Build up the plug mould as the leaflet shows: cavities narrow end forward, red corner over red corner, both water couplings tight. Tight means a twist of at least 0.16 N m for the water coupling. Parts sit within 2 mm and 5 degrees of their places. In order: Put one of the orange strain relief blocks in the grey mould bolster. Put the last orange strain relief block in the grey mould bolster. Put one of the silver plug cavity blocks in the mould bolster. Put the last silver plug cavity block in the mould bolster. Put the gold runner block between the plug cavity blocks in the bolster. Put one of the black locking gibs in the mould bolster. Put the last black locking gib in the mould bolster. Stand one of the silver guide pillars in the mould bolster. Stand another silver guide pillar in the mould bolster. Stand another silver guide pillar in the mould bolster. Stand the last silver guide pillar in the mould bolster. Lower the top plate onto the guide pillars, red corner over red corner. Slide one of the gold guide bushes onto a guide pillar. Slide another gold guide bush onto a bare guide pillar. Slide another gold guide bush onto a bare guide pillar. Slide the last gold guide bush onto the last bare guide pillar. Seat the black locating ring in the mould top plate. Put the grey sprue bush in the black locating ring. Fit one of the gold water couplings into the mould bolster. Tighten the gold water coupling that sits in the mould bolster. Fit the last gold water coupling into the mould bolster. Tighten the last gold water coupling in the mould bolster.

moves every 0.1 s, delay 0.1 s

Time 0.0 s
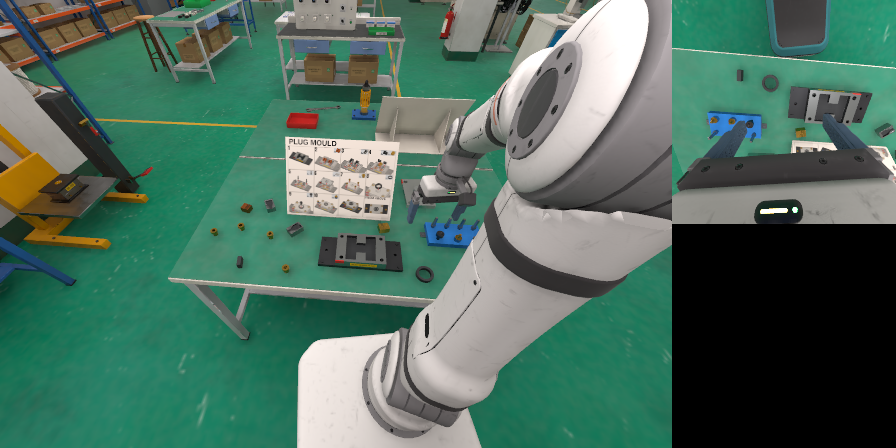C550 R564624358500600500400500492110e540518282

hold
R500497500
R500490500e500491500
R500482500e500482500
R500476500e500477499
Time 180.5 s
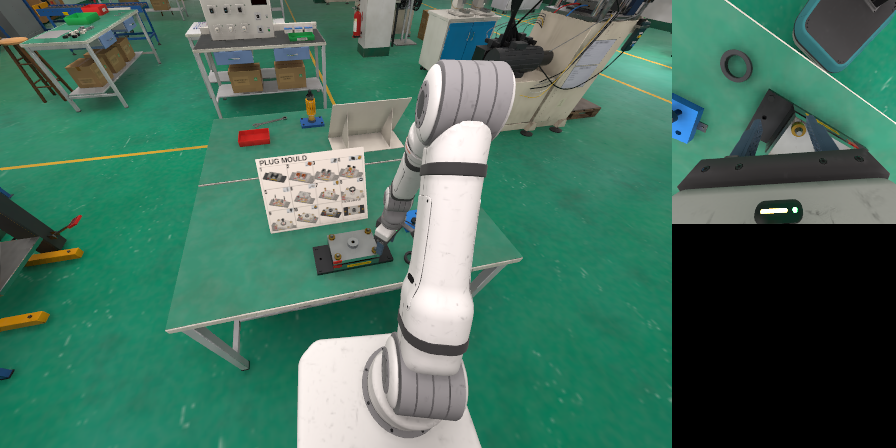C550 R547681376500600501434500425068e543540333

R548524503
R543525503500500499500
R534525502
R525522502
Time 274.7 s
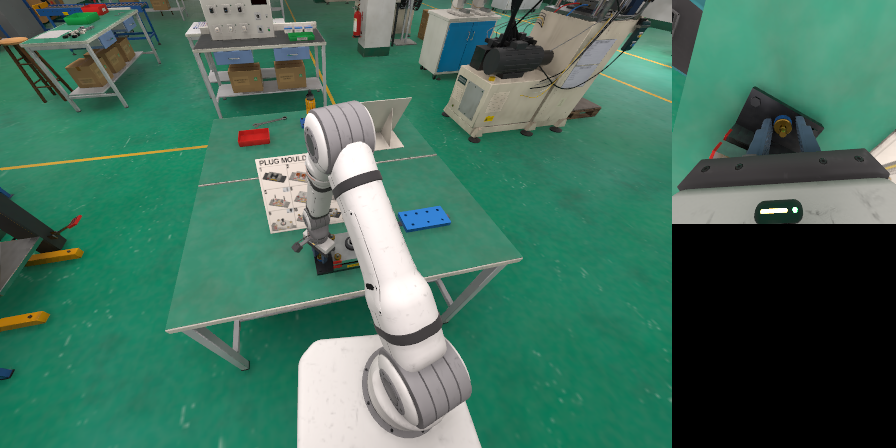C550 R487700376500600500419500559034e503556342

R501499499500446500500
R501500499500446500500
R500500500500446500500
R499500500500445500500
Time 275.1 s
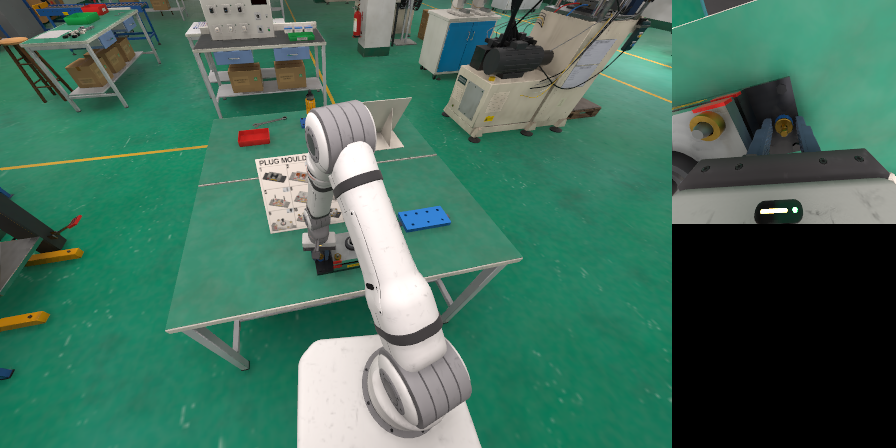C550 R487700376500600500401500486034e503556342

R500500500500445500500
R500500500501445499500
R500500500501446500500
R500500499500449500500
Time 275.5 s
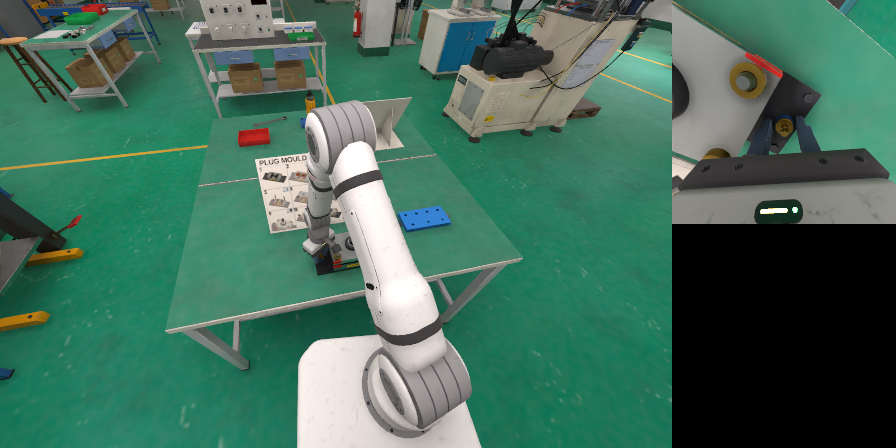C550 R487700376500600500440500420034e503556342

R501500500500467500500
hold
hold
hold
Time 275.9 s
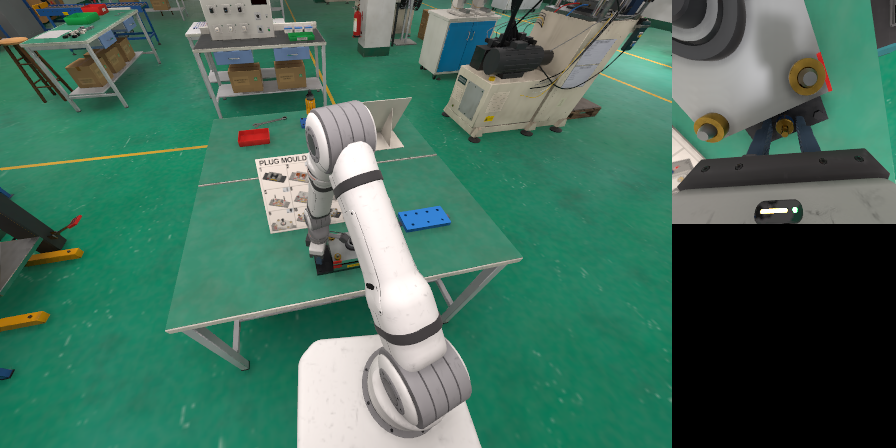C550 R487700376499600500485500401034e503556342

R500499500500500500466
hold
hold
hold
R500500501
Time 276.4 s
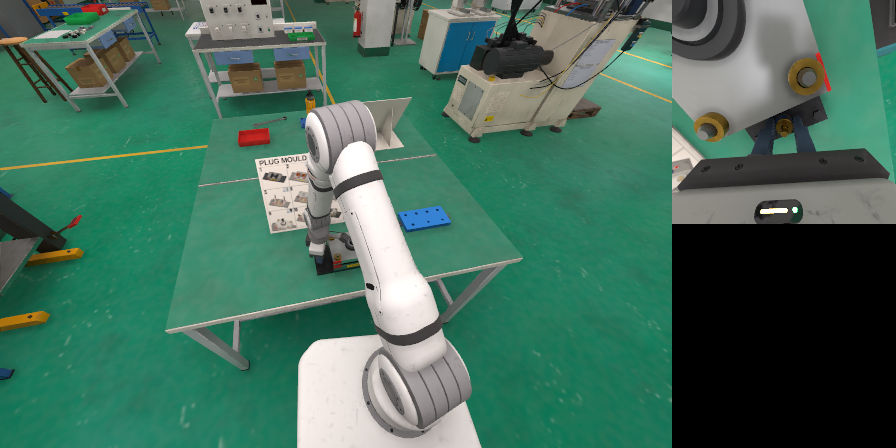C550 R487700376499600500485500401024e503556342

hold
R500500501500512500500
R500500501500533500500
R500500501500549500500
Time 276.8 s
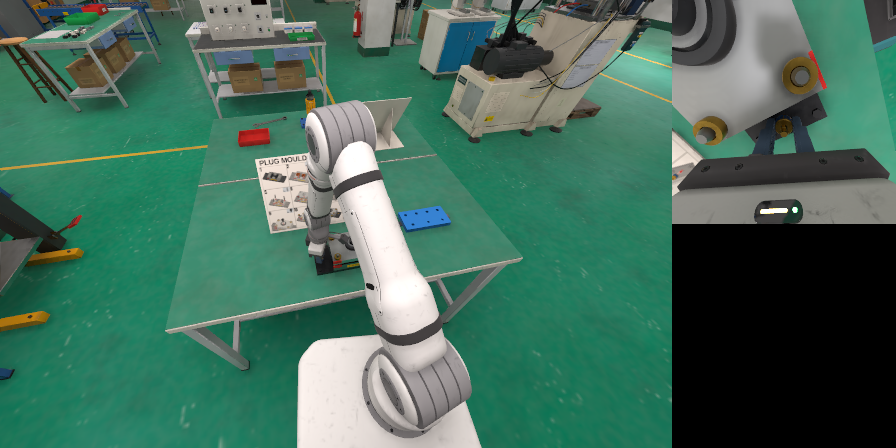C550 R487700376499600500473500404024e503556342

R500500501500554500500
R500500501500555500500
R500500501500556500500
R500500501500556500500
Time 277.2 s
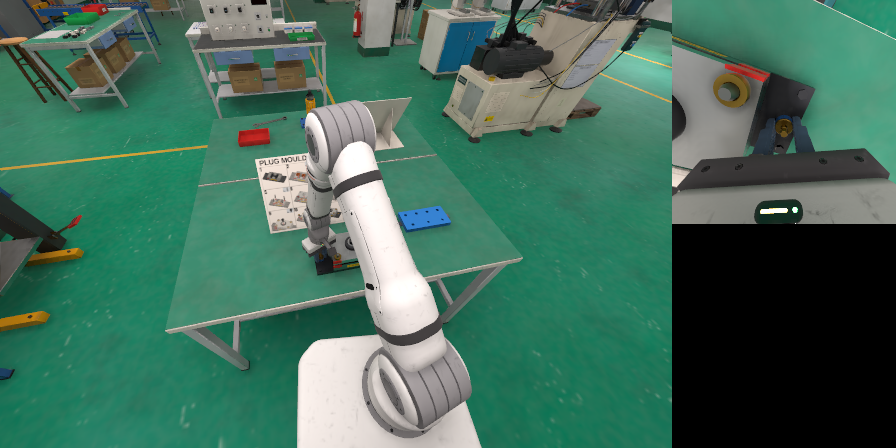C550 R487700376500600500414500449024e503556342

R500500501500556500500
R500500501500556500500
R500500501500555500500
R500500501500555501500
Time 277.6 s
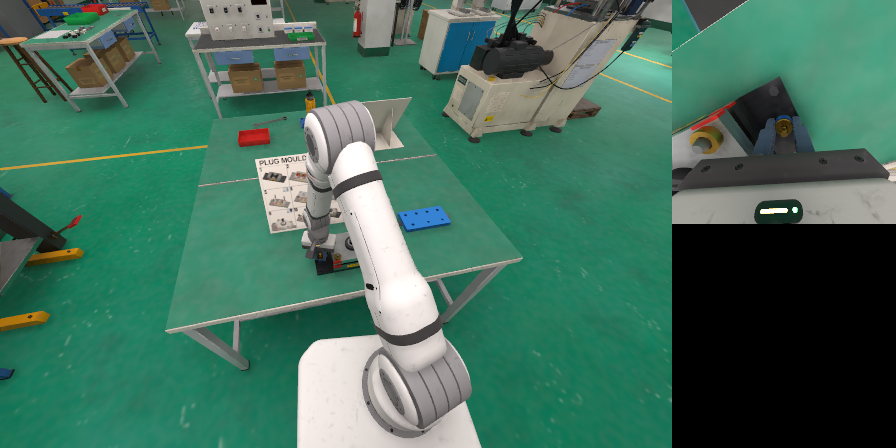C550 R487700376500600500403500525024e503556342

R500500501500556501500
R500500501500556500500
R500500501500555500500
R500500501501555500500
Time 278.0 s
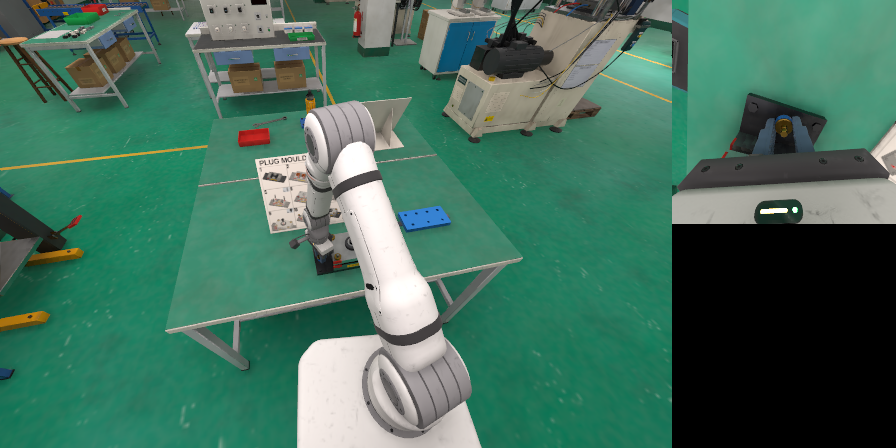C550 R487700376501600500449500586024e503556342

R499500501500556500500
R499500500500557501500
R499500501501557501500
R500500501501545500500
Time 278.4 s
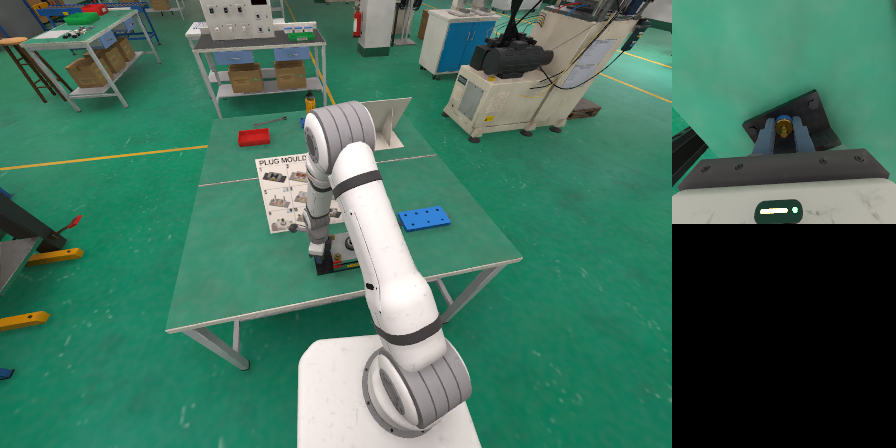C550 R487700376500600500525500597025e503556342

R500500501500523500500
hold
hold
R500499500501501500510
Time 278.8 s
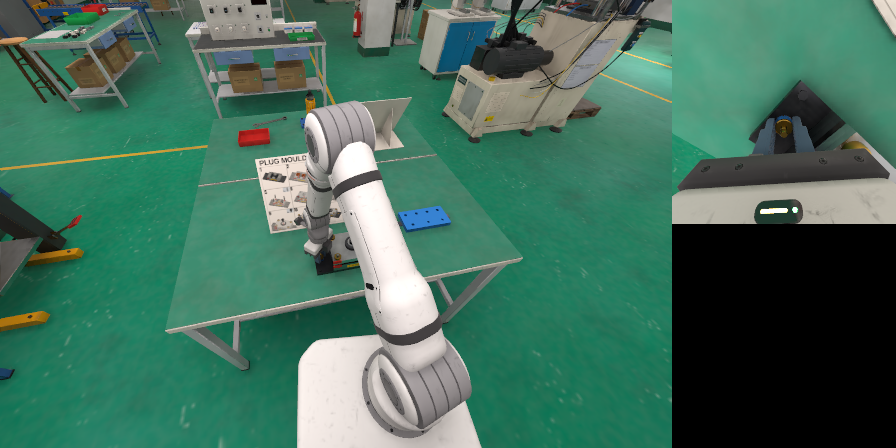C550 R487700376500600499553500585024e503556342

hold
hold
R500500500500500500500
hold
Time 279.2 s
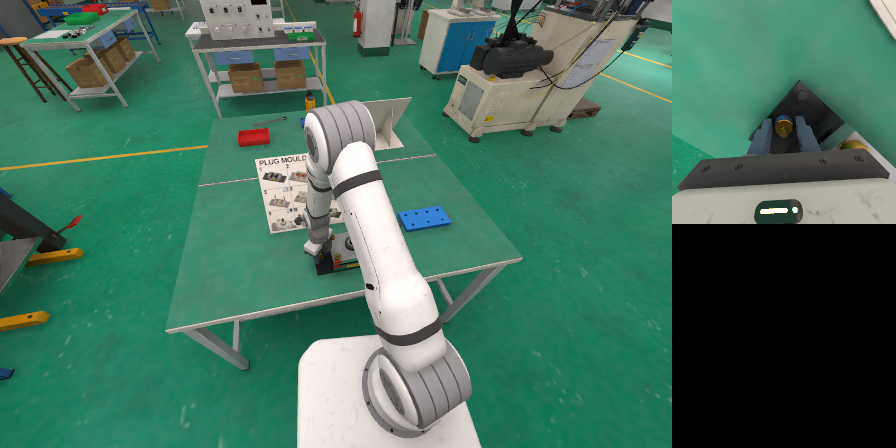C550 R487700376500600500553500585034e503556342

hold
hold
R500493500
R500486500
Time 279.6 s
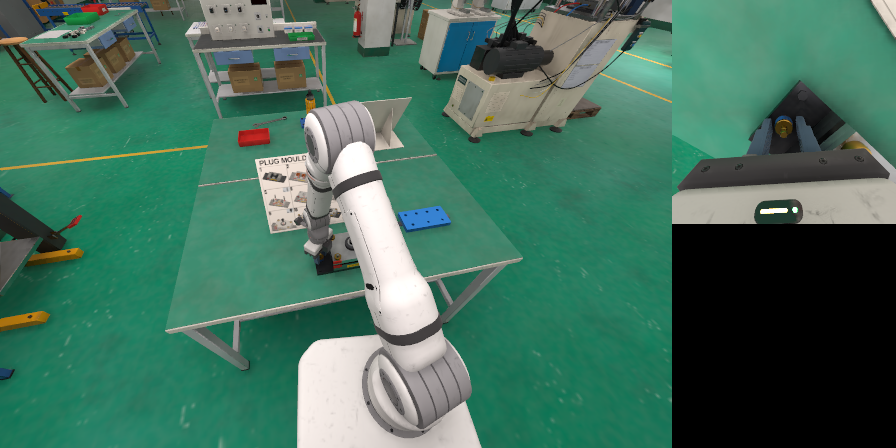C550 R487700376500600500553500585034e503556342

R500478500
R500474500
R500471500
R501470500500500500536
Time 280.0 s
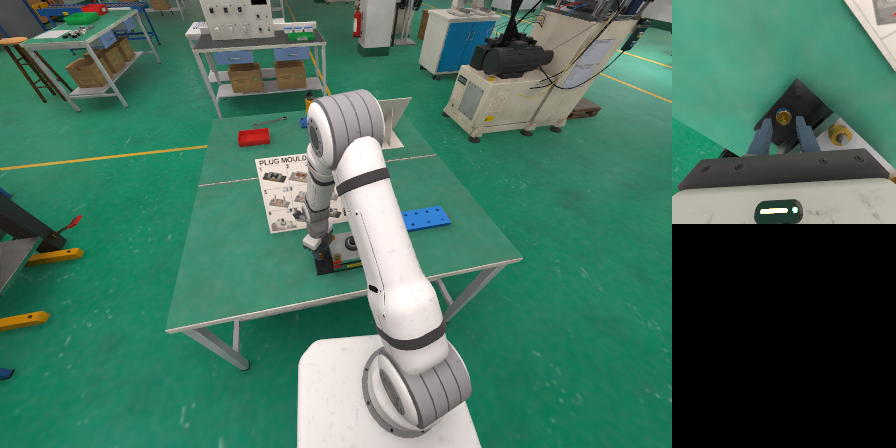C550 R487691376500600500553500585034e505550338

R500464500
R500457500
R500453499
R500455499
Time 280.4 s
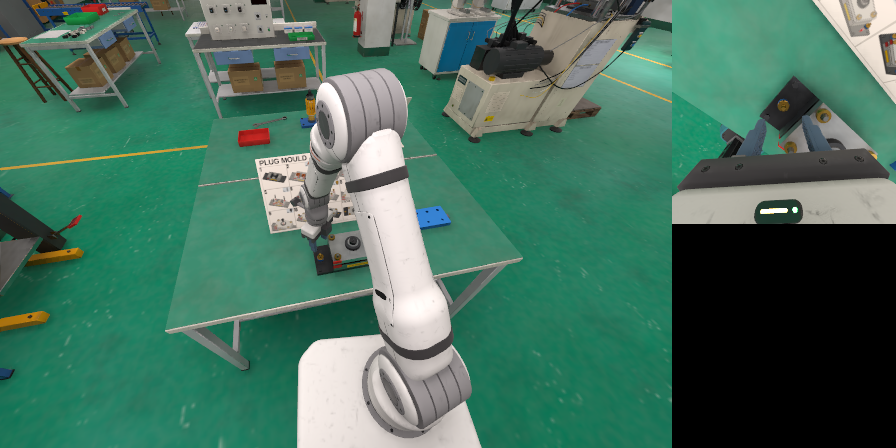C550 R487675376500600500553500585056e509541329

R500463500
R500471500
R500480500
R500487500
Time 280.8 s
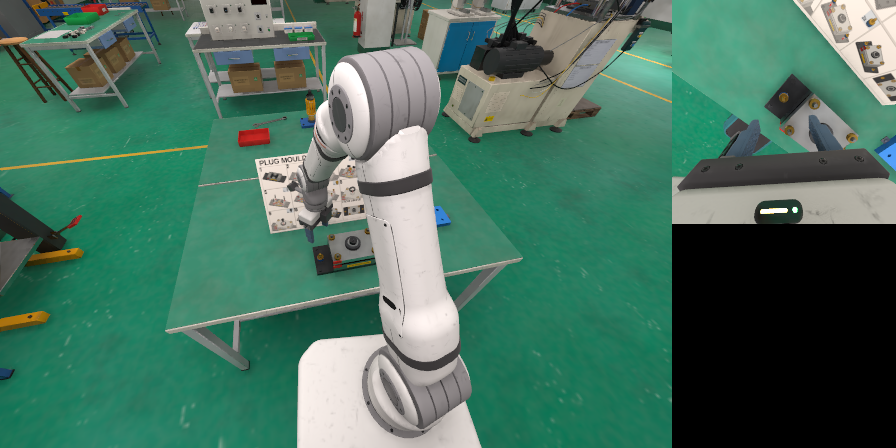C550 R487660376500600500553500585070e513533319

hold
hold
hold
hold
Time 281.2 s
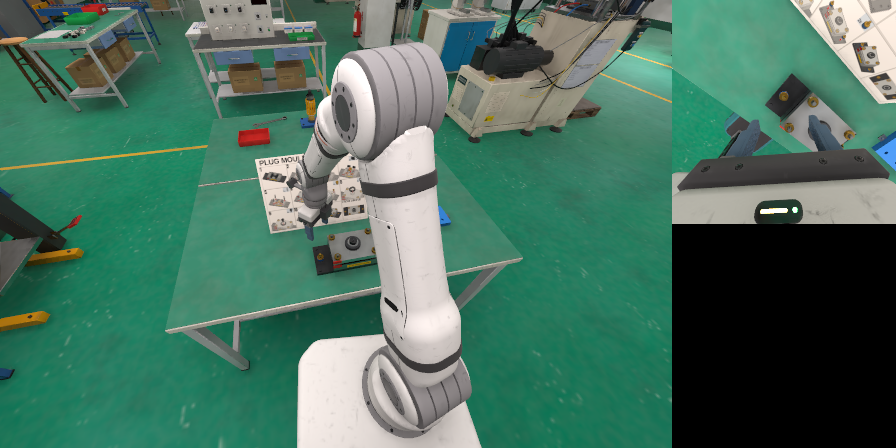C550 R487658376500600500553500585070e514532317

hold
hold
hold
hold
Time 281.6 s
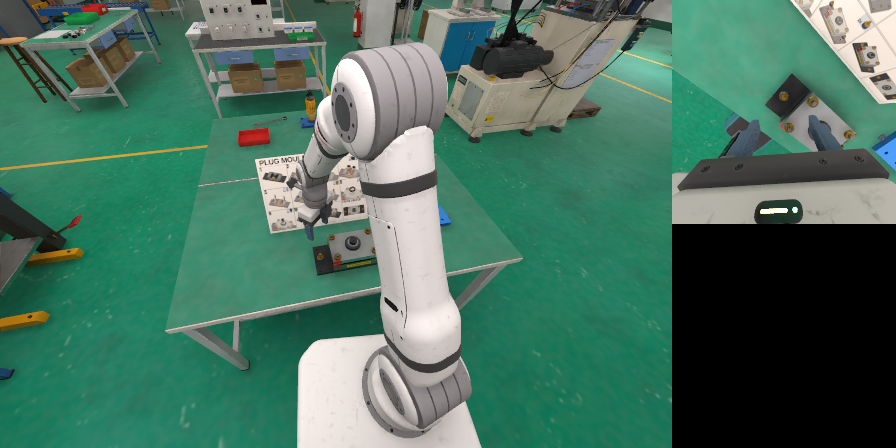C550 R487658376500600500553500585070e514532317

hold
hold
hold
hold
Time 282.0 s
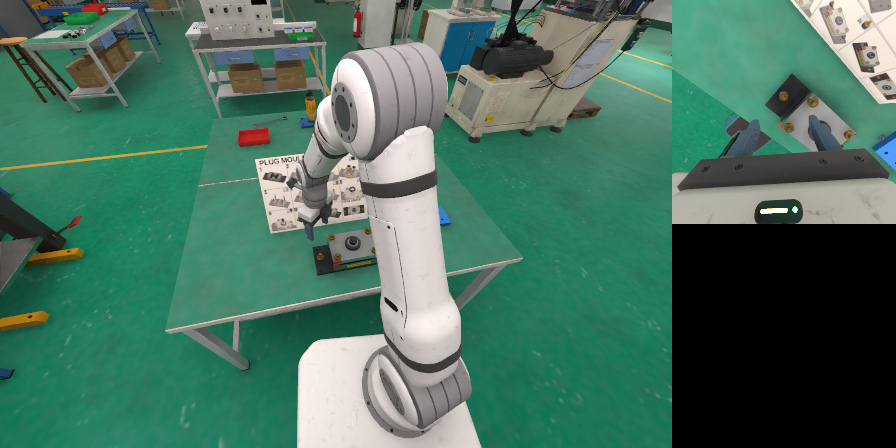C550 R487658376500600500553500585070e514532318

done
